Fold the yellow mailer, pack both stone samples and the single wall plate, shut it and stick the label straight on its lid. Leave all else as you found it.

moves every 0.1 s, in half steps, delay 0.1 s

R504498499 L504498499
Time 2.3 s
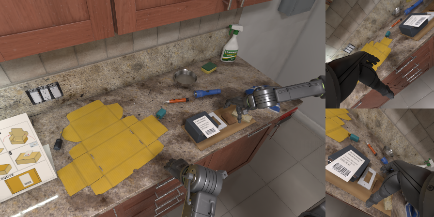C547 R589676413500600500455500589081t513490603i518589604m503590605r489590602l476588586e676617394 L525668331500600500546500411080t513510603i518411604m503410605r489410602l476412586e522649240

R504494499 L504494499
R504482499e498484500 L504482499e498482502
R502464500e498466500 L502464500e500464500
R502444498e498448500 L502444500e498446502
R502430498e498438500 L504428497e498434502
R504426497e500434498 L504424497e499430504
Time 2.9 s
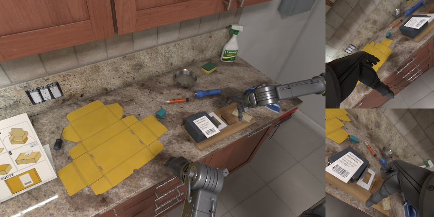C547 R589671413500600500455500589081t513490603i518589604m503590605r489590602l476588586e676613394 L525664332500600500546500411080t513510603i518411604m503410605r489410602l476412586e522645241

R504432499e500438500 L504430497e498434502
R504436499e500440500 L504434499e498436502
R504438499e498442500 L504440499e498438502
R504440499e498442500 L502442500e500440500
R504450499e498446500 L502450500e502442498
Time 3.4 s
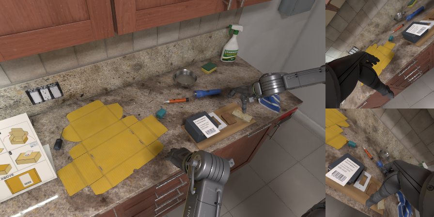C547 R589658413500600500454500589081t513490603i518589604m503590605r489590602l476588586e676601393 L525650331500600500546500411080t513510603i518411604m503410605r489410602l476412586e522633241

R504466499e496460503 L504464497e502456498
hold
R502492498 L504490499
hold
hold
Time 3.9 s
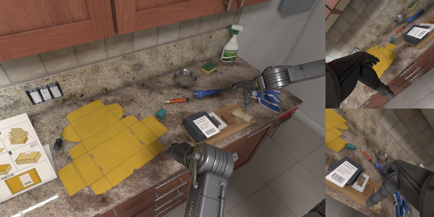C547 R589652413500600500455500589081t513490603i518589604m503590605r489590602l476588586e676594394 L525644331500600500546500411080t513510603i518411604m503410605r489410602l476412586e522625240

hold
hold
B500501500
R504498499 B502505501
B505513503
B509522504
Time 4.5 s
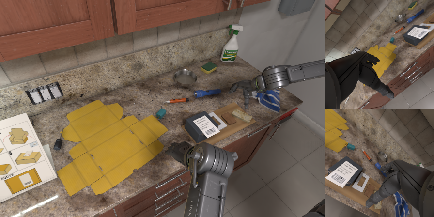C547 R588652413500600500454500589081t513490603i518589604m503590605r489590602l476588586e673594393 L524644331500600500546500411080t513510603i518411604m503410605r489410602l476412586e520625240

B512530506
B515538507
B518545509
B521551510
B522555511
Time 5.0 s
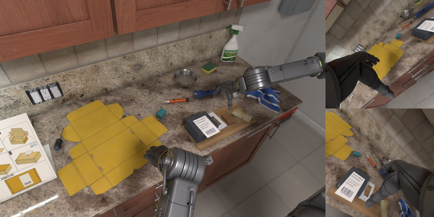C547 R565652409500600500452500588081t513490603i518589604m503590605r489590602l476588586e648594392 L503644326500600500548500412080t513510603i518411604m503410605r489410602l476412586e499625234

B523559512
B524562512
B525564512
B526565512
B525564513
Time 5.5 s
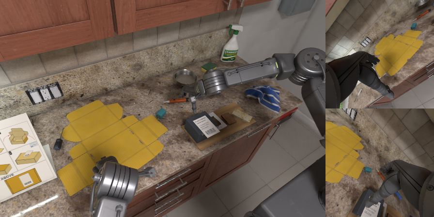C547 R530652403500600500449500586081t513490603i518589604m503590605r489590602l476588586e617594389 L471644317500600500551500414080t513510603i518411604m503410605r489410602l476412586e474625226

B524562513
B523558512
B522554510
B520549509
B517544508
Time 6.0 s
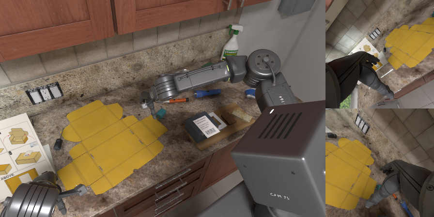C547 R491652394500600500445500584081t513490603i518589604m503590605r489590602l476588586e579594384 L436644306500600500555500416080t513510603i518411604m503410605r489410602l476412586e443625215

B514536508
B511528506
B509520504
B505512502
hold
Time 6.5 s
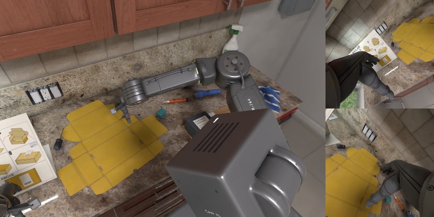C547 R469652388500600500443500582081t513490603i518589604m503590605r489590602l476588586e559594381 L416644299501600500557500418080t513510603i518411604m503410605r489410602l476412586e426625209

hold
hold
hold
hold
hold
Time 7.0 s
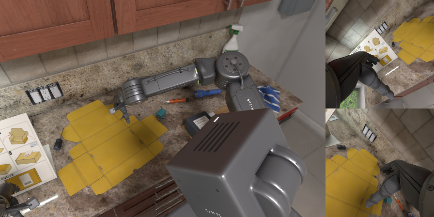C547 R469652388500600500443500582081t513490603i518589604m503590605r489590602l476588586e557594381 L416644299500600500557500418080t513510603i518411604m503410605r489410602l476412586e425625208

hold
L500502500500500500500
L496506499502500498500
L486516499503500493500e504518497
L477524498504500491500e505530495
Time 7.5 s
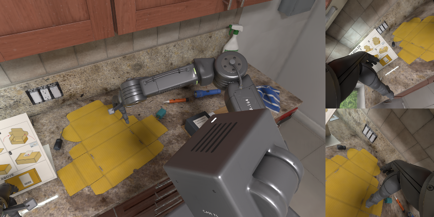C547 R469652388500600500443500582081t513490603i518589604m503590605r489590602l476588586e557594381 L415644299501600500557500418080t513510603i518411604m503410605r489410602l476412586e425625208

L470536501506500487500e504540501
L469546506507502484500e505550503
L470558514509506482500e504560511
L474568525511508482500e503566518
L481578540513514481500e501572526
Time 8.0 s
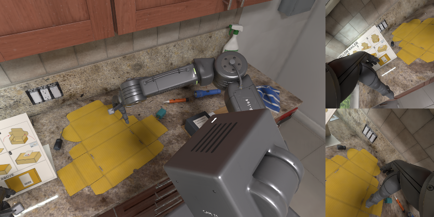C547 R468652388500600500443500582081t513490603i518589604m503590605r489590602l476588586e557594381 L409651299510599504556498417080t513510603i518411604m503410605r489410602l476412586e426633208

L490586555513518481500e497576541
L501592573513524483500e492578558
L515594593514530485500e489576573
L531594612512536490500e484568588
L547588626511540494500e482558603
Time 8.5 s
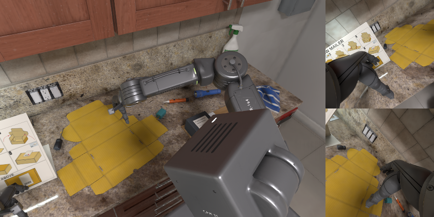C547 R468652388500600500443500582081t513490603i518589604m503590605r489590602l476588586e557594381 L407668310523597509545498411080t513510603i518411604m503410605r489410602l476412586e426647216

L559580636510544500500e480546613
L570570638509548506500e479532620
L575560635506550513500e478514622
R504498499 L576550626504550520500e480500622
L570542615502548524500e481486617
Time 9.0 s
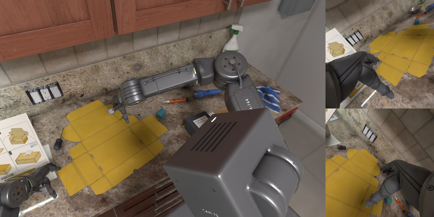C547 R468652388500600500443500582081t513490603i518589604m503590605r489590602l476588586e557594381 L417684335526596507518503402080t513510603i518411604m503410605r489410602l476412586e422656237

L561534601501544526500e485478608
L552526586501540528500e487470598
L539520570499536529500e491468583
L530516555499530527500e493466570
L520510541498524523500e494470558
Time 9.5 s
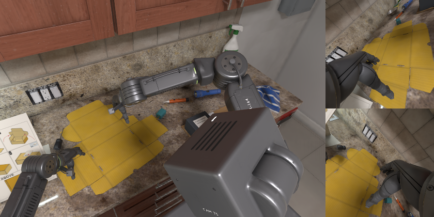C547 R469652388500600500443500582081t513490603i518589604m503590605r489590602l476588586e557594381 L428691355512599501488503401080t513510603i518411604m503410605r489410602l476412586e419652257

L514506530499518518500e497476541
L507502517e499486527
hold
hold
hold
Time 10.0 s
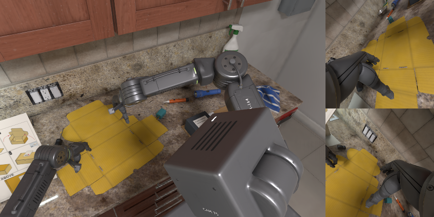C547 R469652388500600500443500582081t513490603i518589604m503590605r489590602l476588586e557594381 L430693361500600500476500403080t513510603i518411604m503410605r489410602l476412586e418648264

hold
hold
hold
L504498499
L506498499
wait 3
R510520510500486500500t500501500i500499500m500499500r500499500l500499500 L500504502t500499500i500501500m500501500r500501500l500501500
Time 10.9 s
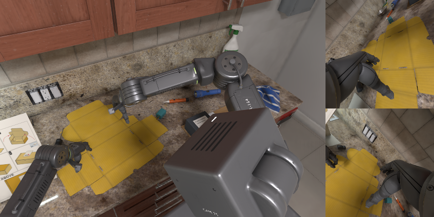C547 R469652388500600500443500582081t513490603i518589604m503590605r489590602l476588586e557594381 L430693361500600500476500403080t513510603i518411604m503410605r489410602l476412586e418648264

R519544525500470500500t500506501i500494501m500493500r500493500l500495503 L499512506t500494501i500506501m500507500r500507500l500505503
R528574542500448500500t500511501i500489501m500488500r500488500l500492504 L498522511t500488501i500511501m500512500r500512500l500508504
R537594556500432500500t500515501i500486501m500488500r500488500 L497528517t500485501i500514501m500512500r500512500
R542608563500424500500t500513500i500488500m500488500r500488500l501492503e564576529 L497532519t500487500i500512500m500512500r500512500l501508503
R544614565500418500500t500503500i500499500m500499500r500494500l501494502e553576523 L495534519t500497500i500501500m500501500r500506500l500506502
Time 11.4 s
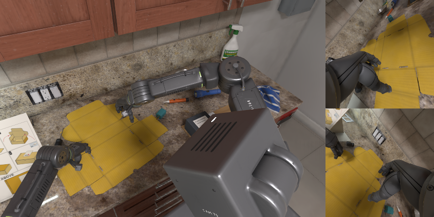C547 R472663394501600500423501564061t513503605i518575606m503577605r490577602l476580590e563600384 L430696363500600500476500403060t513497605i518425606m503423605r490423602l476420590e419649266

R545616567500418502500t501517499i500492500m500494500r500494500l500492502 L495536517t501483499i500508500m500506500r500506500l500508502
R543616567501418504500t500504500i500496500r500497500 L495538515t500496500i500504500r500503500
R541620568501420504500i500497500r500497500 L494538513i500503500r500503500
R537624567501422504500i500500499m500497500l500499500 L496540513i500500499m500503500l500501500
R527634558503436504500 L496540511m500501500
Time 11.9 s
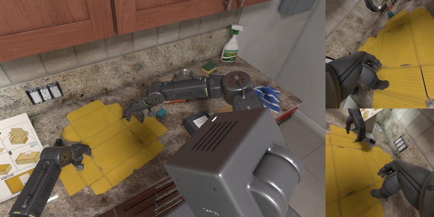C547 R480685407501600499401501516045t513512605i518569606m503570605r490570602l477571592e572617388 L428703366500600500476500403045t513488605i518431606m503430605r490430602l477429592e421652269

R516640544503452504500m500499500 L496540509
R507624527 L497532505t500501500
R501596514 L498524502i500500501
R499558504i500500501 L500514500
R500528500502498500500
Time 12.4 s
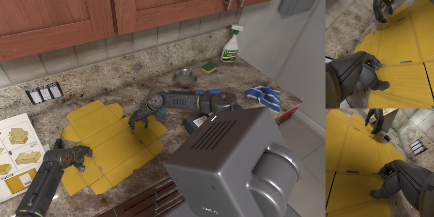C547 R482710415500600500400500490046t513510605i518569605m503569605r490569602l477571592e566640385 L427710368500600500476500403046t513490605i518431606m503431605r490431602l477429592e423655272

hold
hold
hold
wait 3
R501496496e496494499
Re496494499
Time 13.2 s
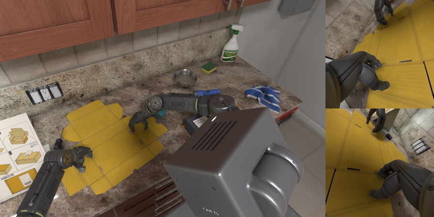C547 R482711415500600500401500490046t513510605i518569606m503569605r490569602l477571592e565641385 L427711368500600500476500403046t513490605i518431606m503431605r490431602l477429592e423655272

hold
hold
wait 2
R502500498 L502502498
R502506498 L502506498
R502510498 L502512498
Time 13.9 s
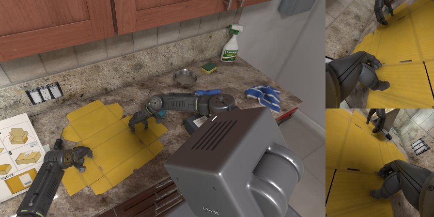C547 R482711415500600500401500490046t513510605i518569606m503569605r490569602l477571592e565640385 L427711368500600500476500403046t513490605i518431606m503431605r490431602l477429592e423655272

R502512498 L502512500
R502510498 L502512500
R502508498 L502508498
R504506497 L502508498
hold
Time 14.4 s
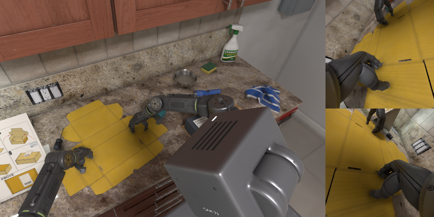C547 R482712415500600500401500490045t513510605i518568606m503568605r490569602l477571592e564642384 L428713368500600500476500403046t513490605i518432606m503431605r490431602l477429592e424656273

R505504495 L503506495i500500499
R508502490i500500499 L508504490
R515502483 L513504483
R522504476t500499500 L520504476
R527502471 L527504469m500501500
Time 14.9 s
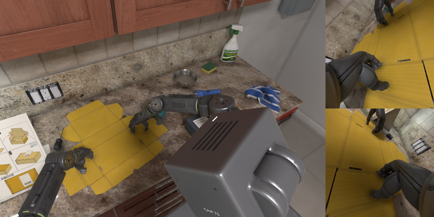C547 R482713415500600500400500490045t512511604i517569605m503569605r490569602l477571592e565641384 L428713368500600500476500403045t512489604i517432605m503431605r490431602l477429592e424656272

R531502468t501499500i500500501 L530504466
R530502466t501499500 L528502466
R528502464 L524502467500502500500
R525502461500504498500 L516504467500504500500t502502500
R522502455498506498500 L508504468500506500500t502502500
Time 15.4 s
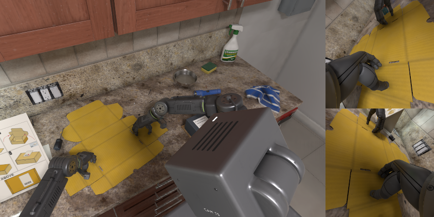C547 R487713409500600501400500490047t513510604i517570606m503569605r490569602l477571592e574639386 L433713362500600500475500403045t512489604i517431605m503431605r490431602l477429592e422657266

R518502452500508498500i501498500 L501504469500510500500
R513502451500510498500 L495502470500510500500i500500501m501501501
R509502452500510498500 L491502475500512500500t502503501
R507502458500510500500 L488504478498510498500t501503500
R504502465498508500500 L491504483498508498500t499500500m500502500
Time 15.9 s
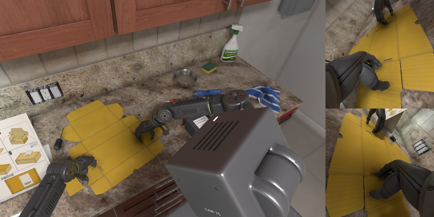C547 R490713402500600501400500496045t513510604i517567605m503568605r490569602l477571592e577636386 L433713357500600501470501405047t514491605i517431605m504430606r490431602l477429592e421656262

hold
Lt499499500
Ri501503499
Ri502504499
Rt500501500i501503500m501501500 Lt500499500
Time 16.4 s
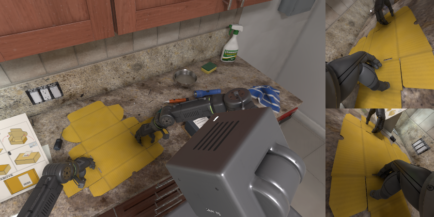C547 R491713398499600500400499499045t513510604i517567605m503568605r490569602l477571592e578634387 L432713356500600500467501406047t513491605i517431606m504431605r490431602l477429592e421656261

Lm499502500
Ri499499500 Li500500499
Ri499499500m500501501
R502504498t501501500 L499504496
R502506498 L499506496t499499500
R504506497 L501508496m500502500
R508506497m500502501 L506508497i500500501
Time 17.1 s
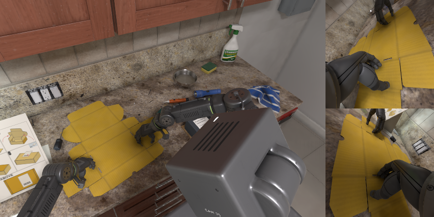C547 R490713397499600500400499499046t512510604i518569605m504568605r490569602l477571592e578634387 L432713356500600500467500406046t513490605i517431605m503431605r490431602l477429592e421656261

R513506494 L511508494
R521506490 L520506488
R527506483500498498500 L527506479m500502500
R532506476 L533506472t502499500
R533506472m500497500 L533508468i501501500
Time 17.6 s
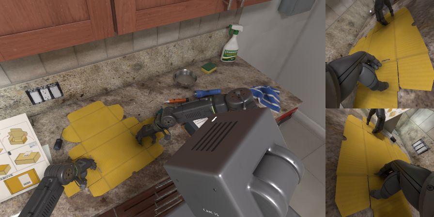C547 R493713396499600500400499499047t512511604i518569605m503573605r490569602l477571592e580634387 L434713354500600500467501406045t510489604i517431606m503433605r490431602l477429592e421656260

R531506470m500496500 L531506468t503500500m501500500
R526506473m501495500 L526506473t503501500m501499500
Rt501498500m501495500 L517506481t504501500
Lt503502500i501502499m500499500
Rm500497500 Li501503499m500499500
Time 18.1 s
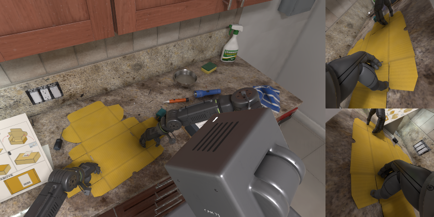C547 R497713392499600500400499498045t512511604i518569605m503569605r490569602l477571592e585633386 L439713350500600501467501406044t511488604i517430605m504433605r490431602l477429592e420656256

Rt502498501 L503506495498498500500i501503500
L503506495t504503501i500500501m500498501
Rt502498501
Lt505504501
Rt503497500 Li499499500
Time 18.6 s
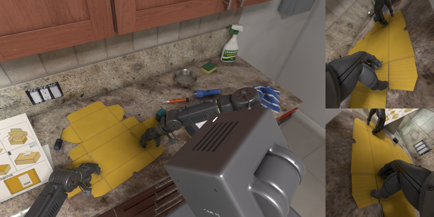C547 R497713392500600500400500498044t512511605i518569605m503567605r490569602l477571592e585633386 L439713350500600500468500405043t511488604i518432606m504432605r490431602l477429592e420656256

R501498504t503496500m501500501 L498498500500498500500t506505501
R495484517501502504500 L489484506502496500500t506506501i499498500
R481474542499506508500 L467474522508490499500t506506500m500498501
R464472572501508514500t499501500m500501500 L442470541514482497500t502503500
R450476594501512518500m499501499 L421474557518474499500t497499500i501500500m500501500
R443480610502512520500 L409480568522470498500t496497499m500501499
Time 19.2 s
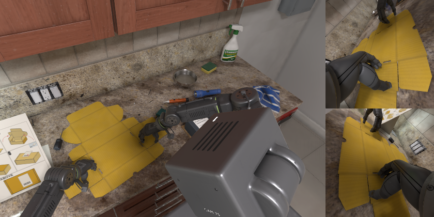C547 R494710399496600500400496501047t514508605i518569605m504568606r490569602l477571592e584633386 L434710354501600504473504404050t517493605i517431605m504430606r490431602l477429592e420655256

R440484617502514522500 L403482573522468498500i500501500
R441484621502514522500m500501500e431552490 L401482573522468498500
R441490621502512520500e410554484 L401488573520472498500
R439498621503510516500e375552474 L402498575514480499500
R447512601 L416512564
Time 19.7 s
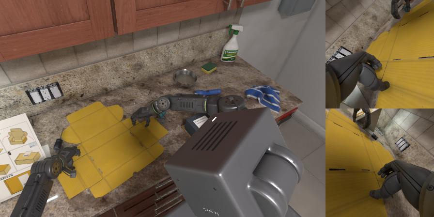C547 R482707422483599501402483509047t513509605i518569605m503569605r490569602l477571592e574641385 L415707368501598517492517402046t513490604i517432605m504431605r490431602l477429592e422656263

R464526570 L441524545
R482534534 L468530524
R496532509 L487526508502498502500
R504522497 L500518498
R508512490 L507510493
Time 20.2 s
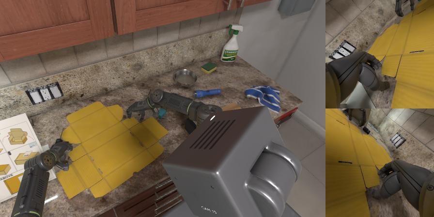C547 R475711434480598502403480510047t513509605i518569605m503569605r490569602l477571592e553649379 L405711376501598520496520402046t513490604i517432605m504431605r490431602l477429592e426658275

R512506488500500500500 L512506488500502500500
R517504481500496500500 L518504485500506500500
R522504476500492500500t501498500 L523502480500510500500
R527504469500488500500 L528502477500514500500t501502501
R530504466500484500500t503495500 L531500472500518500500
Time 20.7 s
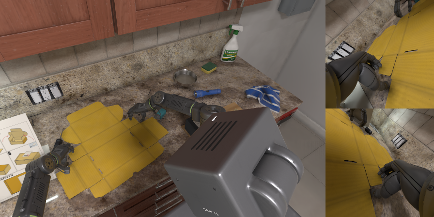C547 R477712432480598502402480508042t511514604i518569605m503569605r490569602l477571592e556649380 L408712373501598520493520402044t511488604i517432605m504431605r490431602l477429592e426659273

R532502464498482500500t503494500 L535502471500520500500
R530502462498482500500t504493500 L533502470500522500500t502504501
R523502461498482500500t503492500 L529502470500522498500t503505501e495500483
R519502458500486500500 L519502472500524498500
R516502454500490500500t503493501 L512502475500524498500t503506500
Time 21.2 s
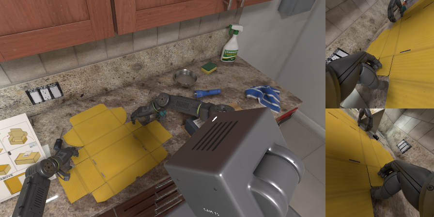C547 R482712425480598500402480497045t512511604i518569605m503569605r490569602l477571592e567650382 L413712368504598520479520404043t512487605i517432605m504431605r490431602l477429592e424659267

R513504451500492500500 L504504479500526500500t503507500
R514504453t504495501e533496504 L503504483500526500500
R511504457498496500500e527496503 L501502486500522500500t502507500
R508504466t506496500e519496503 L500502490500516498500
R506506477 Lt501507499
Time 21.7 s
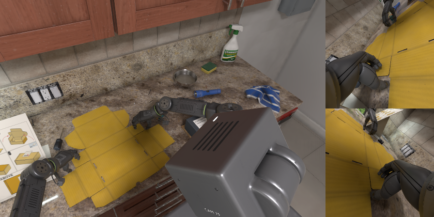C547 R484712417480598499402480493048t511508604i518569605m503569605r490569602l477571592e574649383 L414712365507598519464520409044t514489605i517432605m504431605r490431602l477429592e424659268

R505506483t506498500 L499502494t500507499
R505502493t507499500 L497500496t500507499
R504496501t507499501 L496494501t499506500
R502484510 L496482509500504500500
R495470515500496502500t504500501 L498468521500506500500
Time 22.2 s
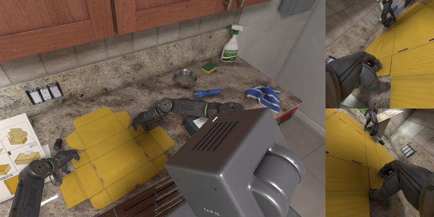C547 R485712416480598499402480493048t515508605i518569605m503569605r490569602l477571592e575648383 L414712365508598518463520409050t514494604i517432605m504431605r490431602l477429592e424659268

R489460516500492502500t499502500 L498458525502510500500t499498500
R488460512500488502500t496503499 L500460524502512500500t499495500
R489468508500490500500 L501468516500510500500
L501480508500508502500
R498490500500496500500t498500500
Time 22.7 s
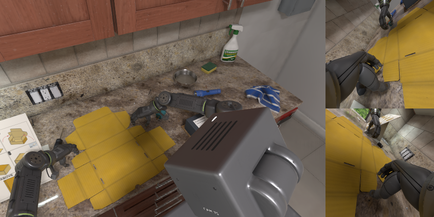C547 R483706419480598498403480488046t514510604i518569605m503569605r490569602l477571592e572647383 L413706369509598518458520412047t513491604i517432605m504431605r490431602l477429592e425657273

hold
R502498498 L502498498500500500500
hold
hold
Li500499500m500501500
Lt500504501i499494501m500509498r500505499l500501500
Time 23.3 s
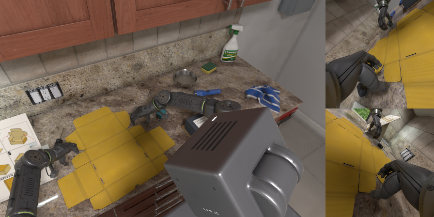C547 R482705420480598497403479487046t512510604i518569605m503569605r490569602l477571592e571646383 L413705370509598518456520412047t513491604i517431605m504431605r490431602l477429592e425656274

Lt500511501i498486500m500525483r501522490l502515499
Lt500517500i496483499m501529467r501532473l505532487
Lt500515498i496486497m502520464r502528462l505534469
Lm501508476r501513466l503521462
Ll501506473
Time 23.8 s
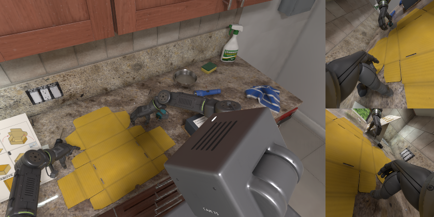C547 R482705420480598497403479487046t512510604i518569605m503569605r490569602l477571592e571646383 L413705370509598518456520412058t513508604i513412604m505463569r491466569l482466570e425656274

Lm500500496l500500488
Lr500500498
Lr500500499
Rt500499501i500502501m500498499 Lr500500499l500500499
Rt500493501i498508501m500486493r500492498l501497500
Rt500486500i496515500m501473479r501476486l503480496
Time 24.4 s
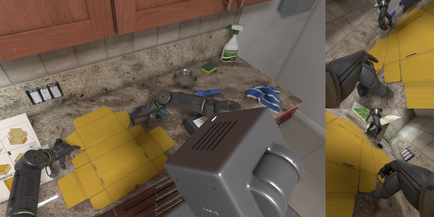C547 R482705420480598497403479487047t512509605i518570606m503567604r490569602l477571592e571646383 L413705370509598518456520412061t513510603i513411603m505463563r491466556l482467551e425656274

Rt501483498i496516498m502472466r502466466l506464480
Rt500487498i498512498m500483468r502476461l504468466
Ri498506498m500494482r501490469l503484466
Ri499502499m501498493l500498481
Rm500500496r500500495l500500493
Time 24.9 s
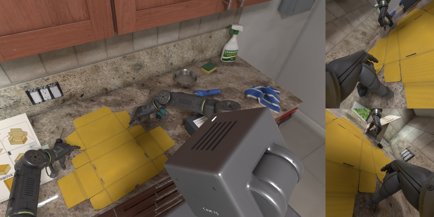C547 R482705420480598497403479487059t512490603i514587604m505536566r492534558l482532557e571646383 L413705370509598518456520412061t513510603i513411603m505463563r492466556l482467550e425656274

hold
Rl501500498
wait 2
R500504500500500498500t500502501i499497501l500500498 L502504500498500500500t500493501i500507501
R500508502501500494500t500507501i499492496 L500508502496500503500t500489498i500514495
R498514502501500492500t501510498i500489491 L499514504494500503500t500486493i500517489
R498514502502500491500t500511494i500490488 L499516504493500505500t500487487i500512488
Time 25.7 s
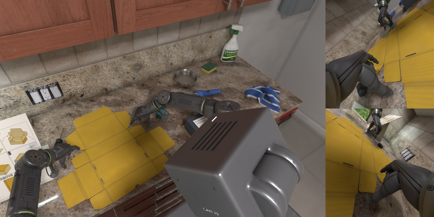C547 R482706420481598497403480486055t512492604i512581606m505537563r492534556l482532551e570647383 L413706370509598517456520412050t513504604i513419604m505463563r492466556l482467550e425656275

R498516502502500491500i500494491 L499516504492500503500t500490493i500503499
R498516502502500491500i500497494 L501516504492500503500t500487497i501510498m500500498r500500498l501499498
R498516502i500498497 L500516502494500503500t499500498i500501498m500501500r500499500l501500500
R500518502t499496490 L502518500t500498500i501504499m500501500r500500499l501500500
R502518500t499501488 L502518500t500505498i500496498m500500501r500500501l500500501
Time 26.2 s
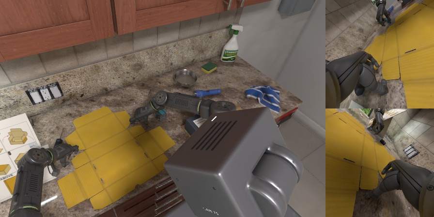C547 R482709421486599498402486486033t513507604i513569592m505537563r492534556l482532550e566647383 L412709371507599513456514411024t513486594i513436593m505463562r492466555l482467549e426656279

R502518498 L502518498t500502497
R502516498t500504495 L502514498
R502512498t500501501i500497499r500500499 L502512498t500500499
Rt501505501i501494499m501500498r500500498l500500498
Rt500501499i500500501m501500500r500500499l500501500
